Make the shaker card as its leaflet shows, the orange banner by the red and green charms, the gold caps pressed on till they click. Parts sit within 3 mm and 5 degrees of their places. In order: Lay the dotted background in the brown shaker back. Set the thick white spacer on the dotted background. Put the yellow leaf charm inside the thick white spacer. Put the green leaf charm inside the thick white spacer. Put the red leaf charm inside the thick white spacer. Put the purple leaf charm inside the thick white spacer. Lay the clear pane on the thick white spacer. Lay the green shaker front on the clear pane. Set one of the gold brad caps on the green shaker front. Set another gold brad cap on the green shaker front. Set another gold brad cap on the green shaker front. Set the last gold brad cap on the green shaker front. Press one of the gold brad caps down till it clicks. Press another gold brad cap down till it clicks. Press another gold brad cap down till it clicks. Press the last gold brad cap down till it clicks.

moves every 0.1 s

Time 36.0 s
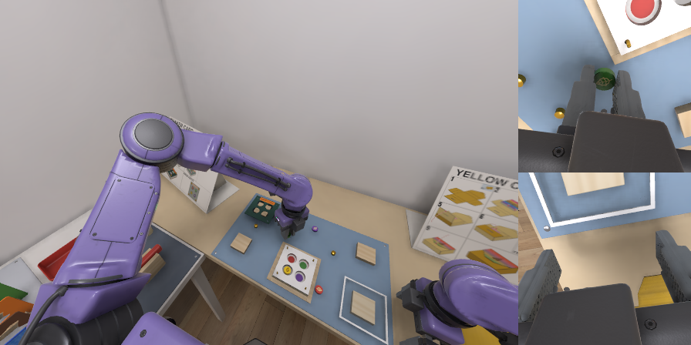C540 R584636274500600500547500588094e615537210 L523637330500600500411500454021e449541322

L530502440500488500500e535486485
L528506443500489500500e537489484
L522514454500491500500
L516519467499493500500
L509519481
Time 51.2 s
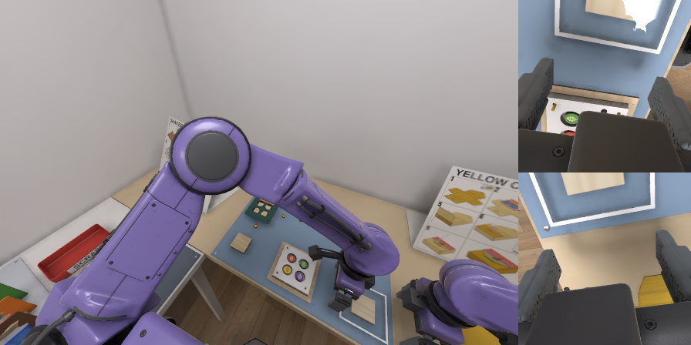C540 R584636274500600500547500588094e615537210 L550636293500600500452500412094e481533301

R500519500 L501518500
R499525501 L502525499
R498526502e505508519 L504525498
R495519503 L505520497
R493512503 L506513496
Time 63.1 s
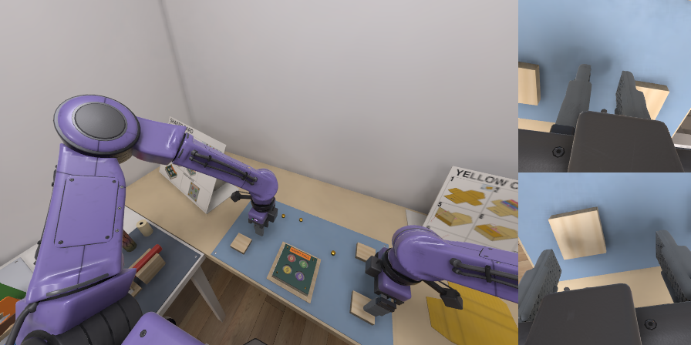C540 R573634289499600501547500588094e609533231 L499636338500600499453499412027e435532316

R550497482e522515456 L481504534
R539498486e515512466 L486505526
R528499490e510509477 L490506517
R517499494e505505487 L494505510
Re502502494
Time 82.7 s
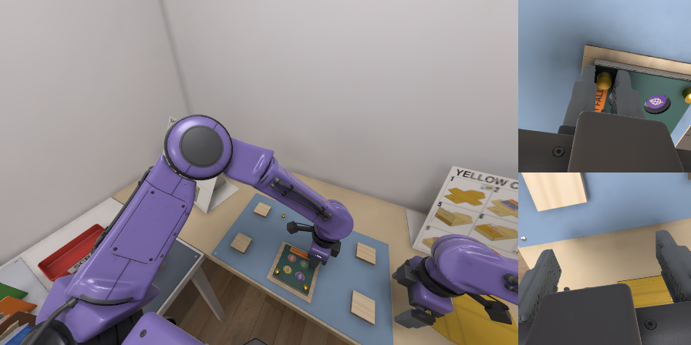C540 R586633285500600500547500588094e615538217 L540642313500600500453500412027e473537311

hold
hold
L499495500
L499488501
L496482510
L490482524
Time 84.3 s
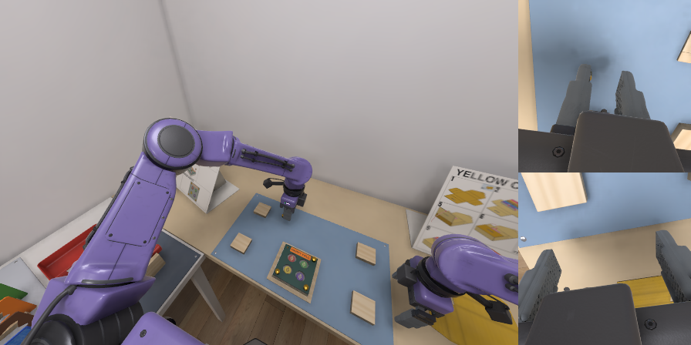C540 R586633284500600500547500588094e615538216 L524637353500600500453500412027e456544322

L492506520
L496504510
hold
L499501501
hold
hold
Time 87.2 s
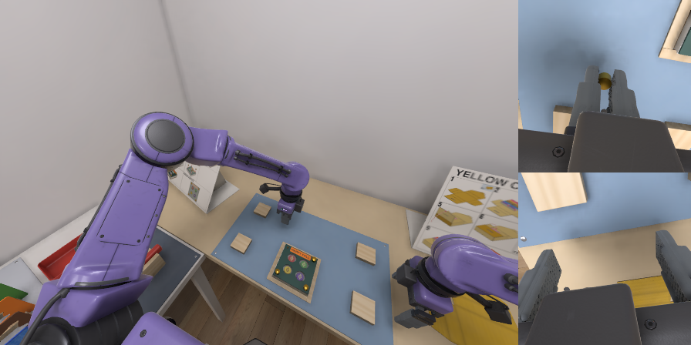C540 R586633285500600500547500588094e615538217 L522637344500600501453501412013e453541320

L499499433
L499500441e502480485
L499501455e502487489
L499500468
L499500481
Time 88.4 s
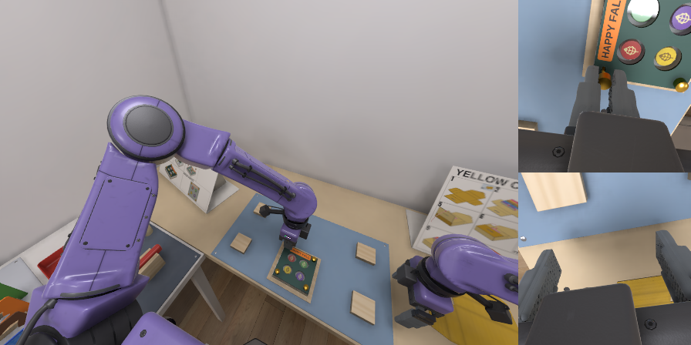C540 R586633285500600500547500588094e615538217 L521637323500600500453500412013e454532314

L498514501
L498514501
L499511501
L500509500
L500506500
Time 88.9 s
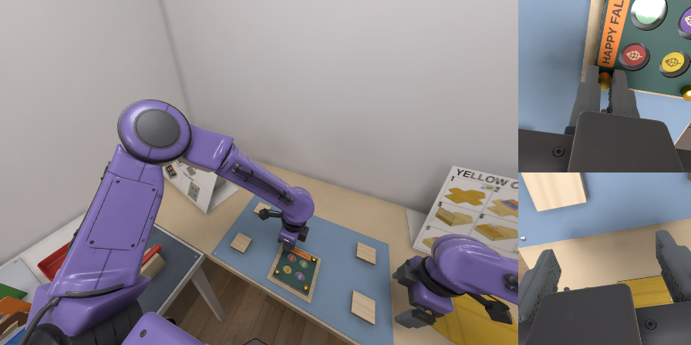C540 R586633285500600500547500588094e615538217 L521641324500600500453500412013e456534315

hold
hold
hold
L500501500500500500514
hold
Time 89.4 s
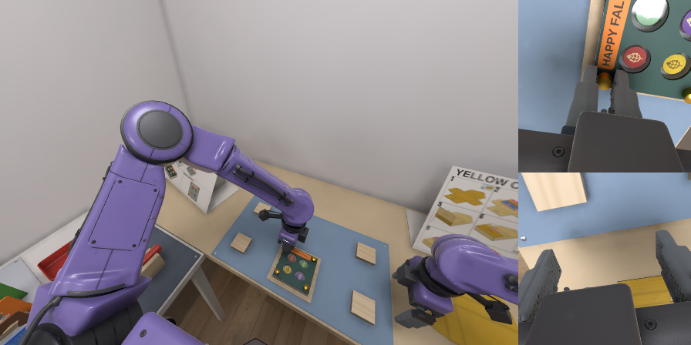C540 R586633285500600500547500588094e615538217 L521642324500600500453500412027e456534315

hold
hold
L500499500
L500494500
L500489500
L500486500
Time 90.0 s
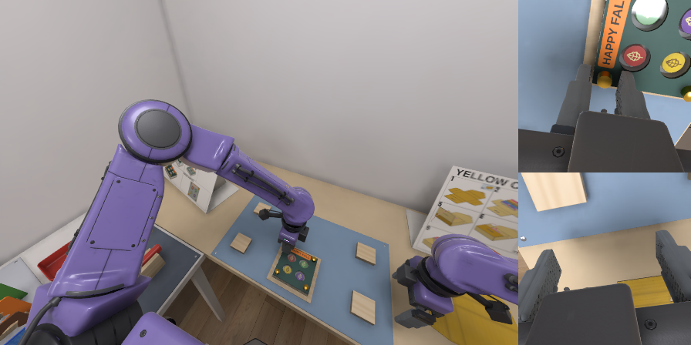C540 R586633284500600500547500588094e615538217 L521641324500600500453500412027e456534315

L500487500
hold
hold
hold
L500499500500500500473
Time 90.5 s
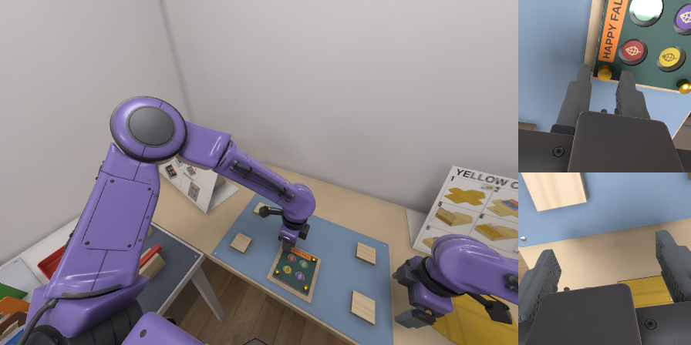C540 R586633285500600500547500588094e615538217 L521638324500600500453500412027e455532314

hold
hold
hold
L500501500
L499504500
L499508500
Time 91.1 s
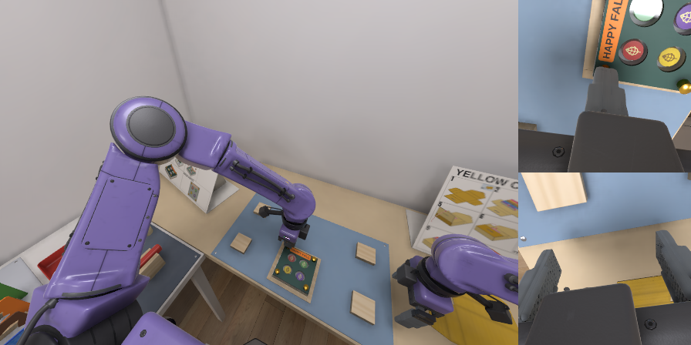C540 R586633285500600500547500588094e615538217 L521638324500600500453500412000e455532314

L499510500
L500510499
L500509500
L500509500
L500511500
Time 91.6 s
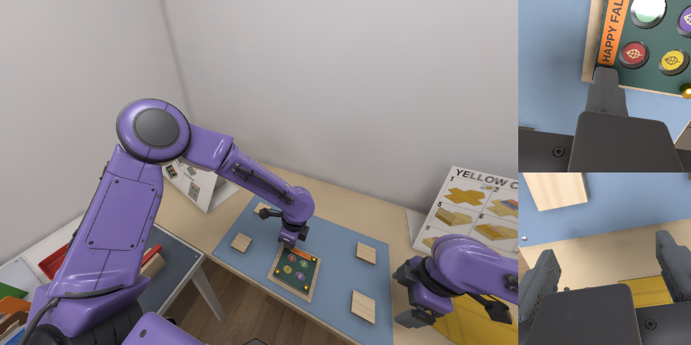C540 R586633285500600501547500588094e616538217 L521640324500600501453501412000e456533315

L500512500
hold
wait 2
L500509500
L500505499
L500502499
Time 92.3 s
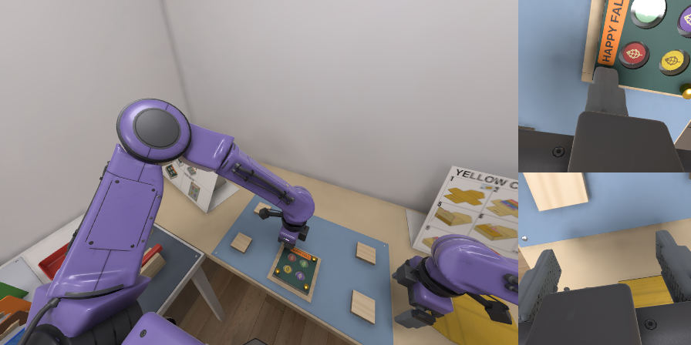C540 R586633285500600501547500588094e616538217 L521640324500600501453501412000e456533315

L501498499
L506493496
L513489492e504498498
L525488486
L535491481
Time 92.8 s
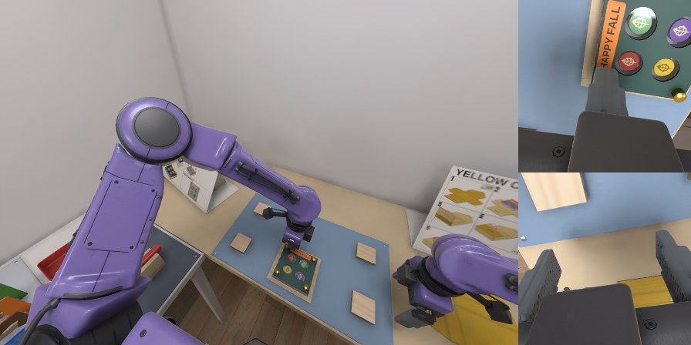C540 R586633285500600500547500588094e615538217 L525638321500600500453500412000e457533314

L541497478
L543500478
L537504480
L528507484
L517508490
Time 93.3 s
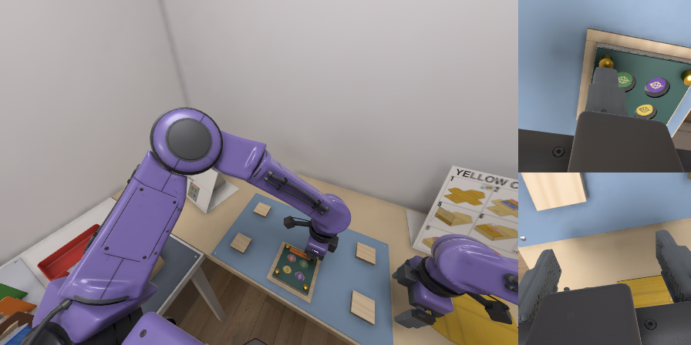C540 R586633285500600500547500588094e615538217 L538638314499600500453500412000e469535311

L509508495
L504508498
L501508499
L500509500
L500510500
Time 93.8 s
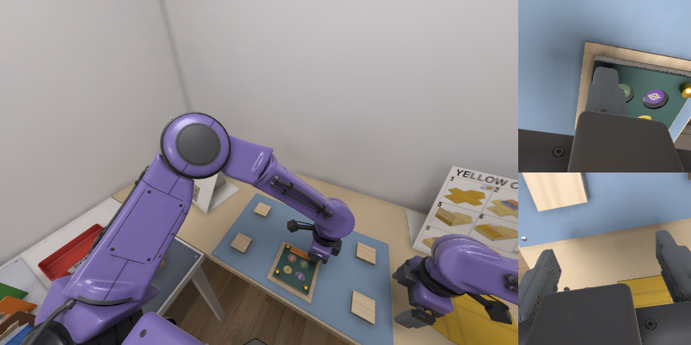C540 R586633285500600501547500588094e616538217 L540640313500600500453500412000e472536310

L500512500
L500514500
hold
hold
hold
L500510500
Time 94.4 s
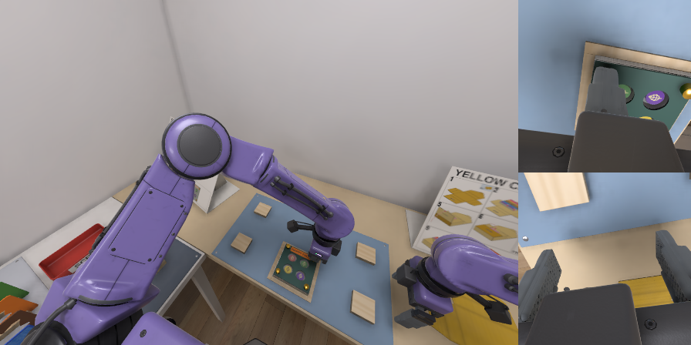C540 R586633285500600501547499588094e616538218 L541641314500600501453501412000e473536311

L500506500
L500502500e498502503
L499498499
L497493494
L493489486
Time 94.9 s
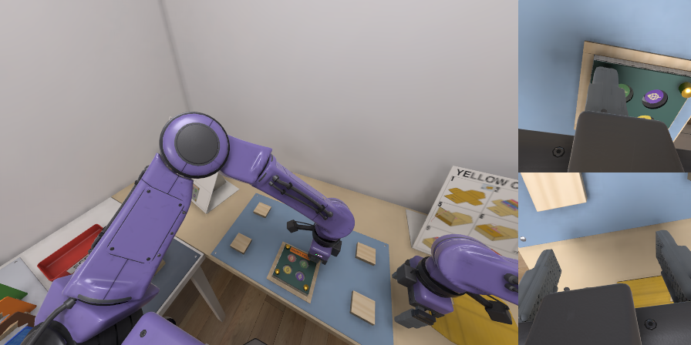C540 R586633284500600500547500588094e615538216 L540640312500600500453500412000e472536310

L486488474
L481491464
L477496458
L477500458
L480504464
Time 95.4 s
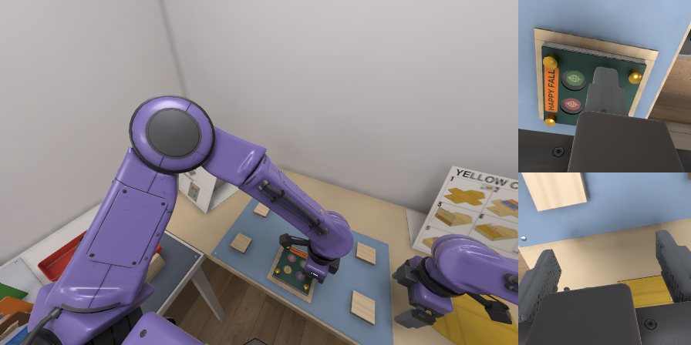C540 R586633285500600500547500588094e615538217 L533637300500600500453500412000e469529306

L484507472
L490509482e502498496
L495509491
L498509496
L500508499
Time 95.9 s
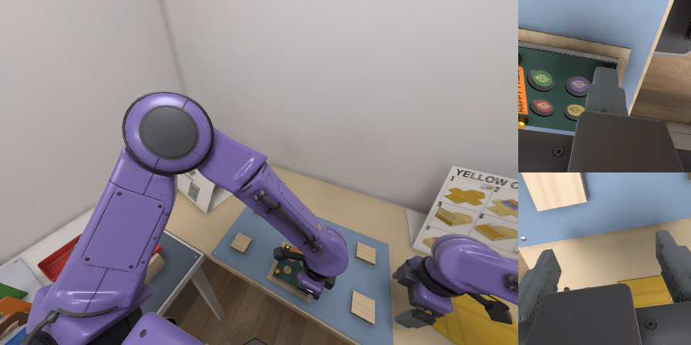C540 R586633285500600500547500588094e615538217 L530640294500600500453500412000e469527303

L500508500
L500511500
L500513500
L500514500
hold
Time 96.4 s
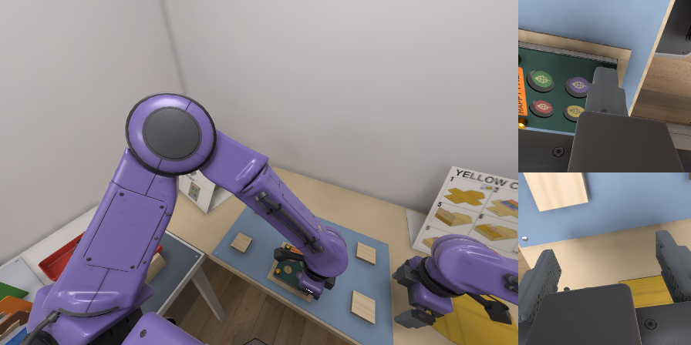C540 R586633285500600501547499588094e616538217 L530641294501600501453501412000e471528304

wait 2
L500510500
L499506500
L499502500
L498498501
L494493503
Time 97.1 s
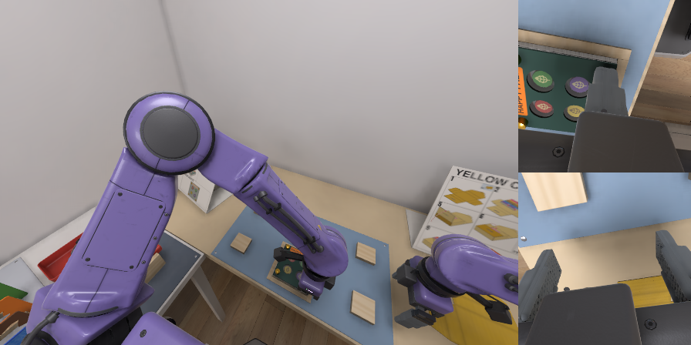C540 R586633285500600500547500588094e615538217 L530640294500600500453500412000e469527303

L486489507
L475488513
L464492518
L458496522e460493510
L457500523
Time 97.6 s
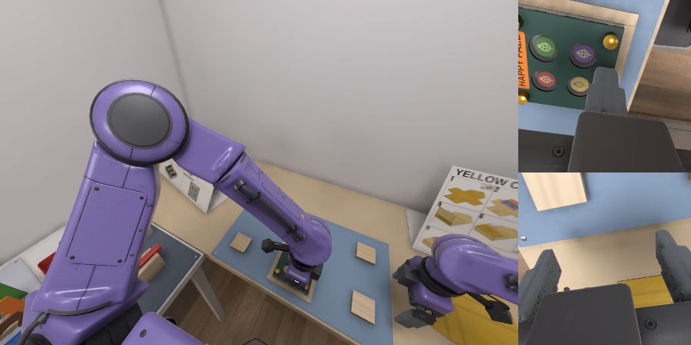C540 R586633285500600500547500588094e615538217 L521637299500600500453500412000e460524305

L463504520
L472507515
L483509509
L491509504
L496509502
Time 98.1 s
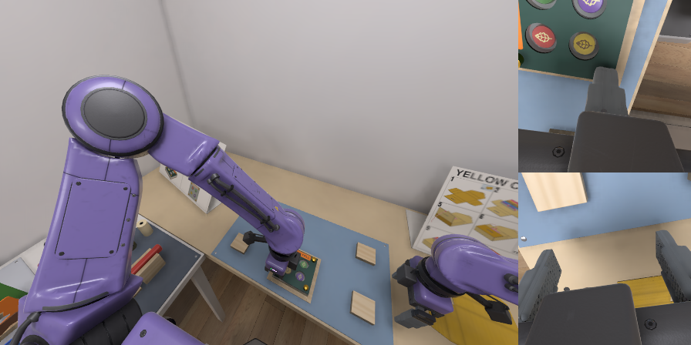C540 R586633285500600500547500588094e615538217 L511639304500600500453500412000e452525307

L499508501
L499508500
L500510500
L500512500
L500514500
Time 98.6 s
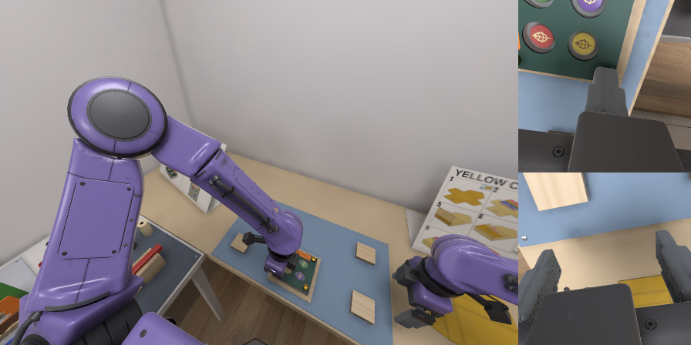C540 R586633285500600501547500588094e615538217 L511641305500600501453501412000e453525308

hold
hold
hold
hold
L500506501
L500498501
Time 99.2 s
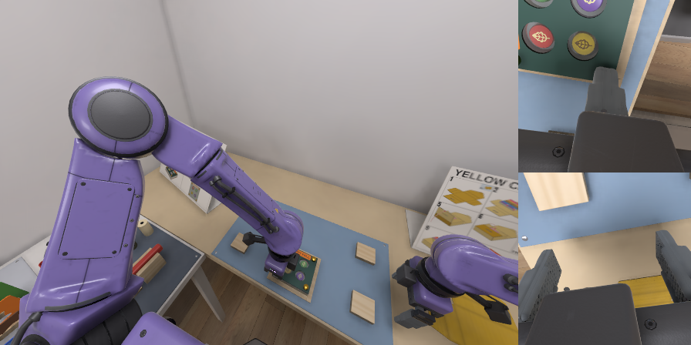C540 R586633285500600501547499588094e616538218 L511641305500600501453501412000e453525308

L500492501
L500484501
L499472501
L497462502500500500540
L494456509500500500540e464491493
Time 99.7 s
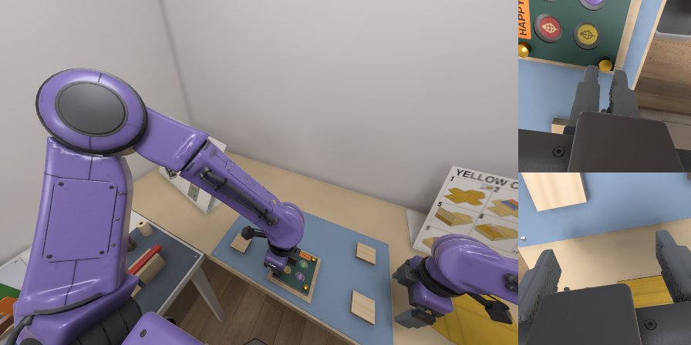C540 R586633285500600500547500588094e615538217 L510633305500600500453500412030e448523306

L491453517500500500540e460494494
L488457526500500500540
L486463531500500500540
L486472529
L488479524
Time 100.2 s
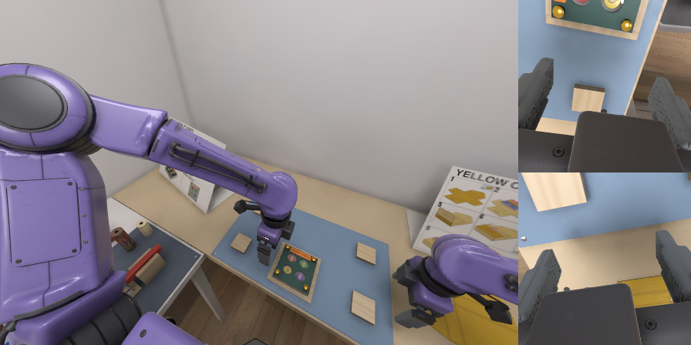C540 R586633285500600500547500588094e615538217 L506618314500600500453500412094e434521304

L492487516
hold
hold
hold
hold
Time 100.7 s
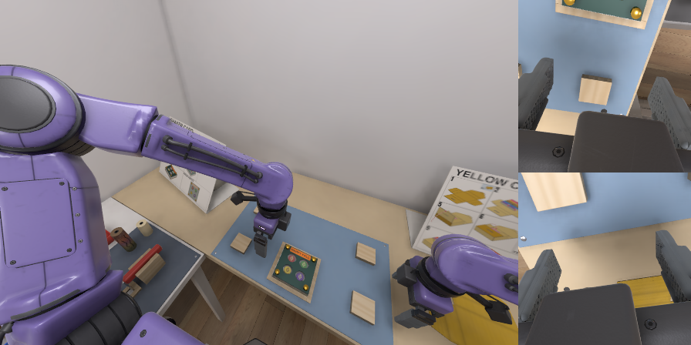C540 R586633285500600500547500588094e615538217 L504616317500600500453500412094e431522304

hold
hold
L500500500
hold
hold
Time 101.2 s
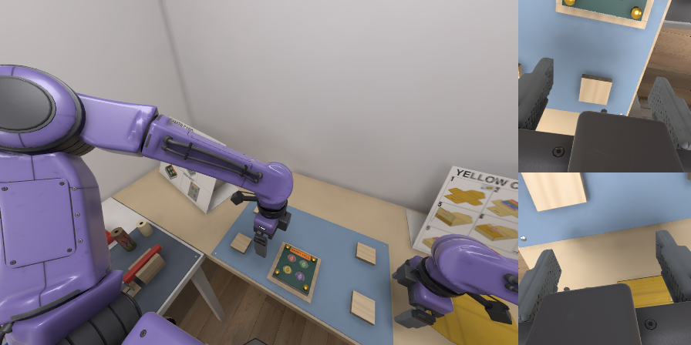C540 R586633285500600500547500588094e615538217 L504616317500600500453500412094e431522304

done
